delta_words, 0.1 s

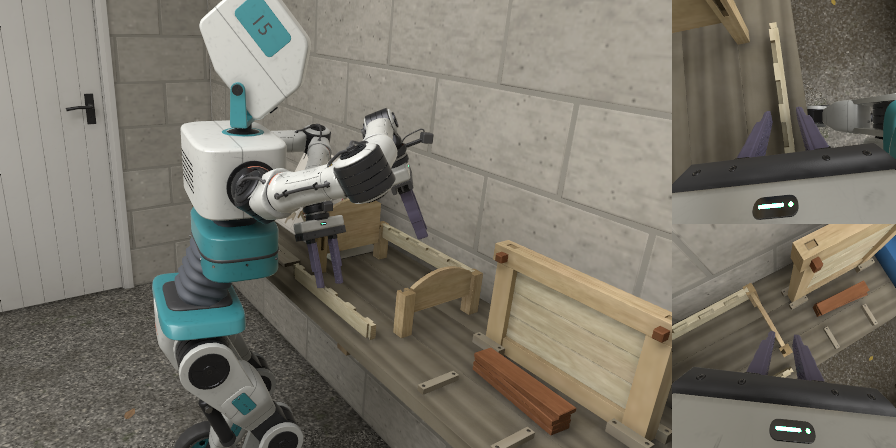R 215 463 1196, 42 91 -4, -10 0 -100, 34. L 11 666 1318, 22 91 -34, -84 1 -53, 46. Base. Camera 731, 2 36 93, 100 -4 0

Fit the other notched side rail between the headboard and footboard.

R right 0 L right 2 down 15 near 4 B500500500
